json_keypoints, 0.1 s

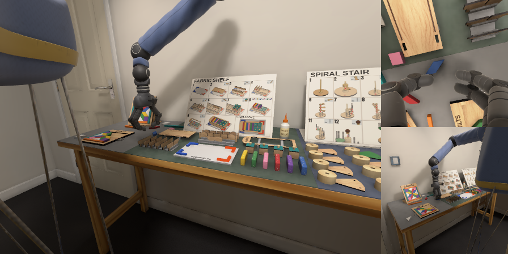R 588 -181 37, 0 0 -100, -76 65 0, 42, tips 0 -33 159, 15 31 160, -15 31 160. Camera -228 -426 254, 96 4 -26, 2 -100 -5
{"arm": {"points": [588.2, -181.4, 157.0, 611.9, -201.6, 37.0, 564.7, -160.9, 37.1], "thumb": [0.0, -33.4, 158.7], "index": [15.2, 31.4, 160.2], "middle": [-15.2, 31.4, 160.3]}}

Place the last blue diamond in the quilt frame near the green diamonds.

{"arm": {"points": [587.7, -206.0, 137.7, 612.3, -224.7, 17.6, 563.1, -186.6, 17.7], "thumb": [0.0, -33.3, 158.8], "index": [15.2, 31.6, 160.1], "middle": [-15.2, 31.6, 160.3]}}
